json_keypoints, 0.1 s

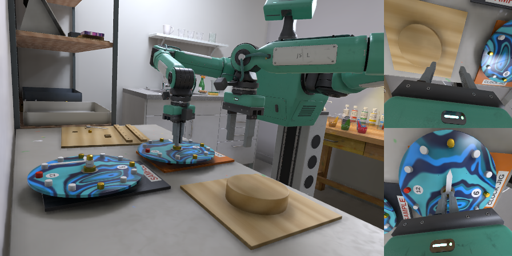R 542 15 69, 0 0 -100, -95 -31 0, 7. L 496 273 135, 0 0 -100, 0 -100 0, 60. Base. Camera 962 799 292, -51 -84 -19, -86 50 8
{"right": {"points": [541.9, 14.9, 189.2, 554.3, 18.8, 69.2, 528.7, 10.5, 69.3]}, "left": {"points": [496.0, 273.0, 254.6, 495.5, 232.6, 134.6, 495.7, 312.9, 134.5]}, "base": [0.0, 0.0, 0.000]}

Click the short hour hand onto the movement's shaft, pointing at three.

{"right": {"points": [543.9, 13.9, 204.7, 564.6, 20.5, 84.6, 521.9, 6.5, 84.8]}, "left": {"points": [496.9, 273.2, 254.7, 496.4, 232.9, 134.8, 496.6, 313.2, 134.7]}, "base": [0.2, -0.1, 0.000]}
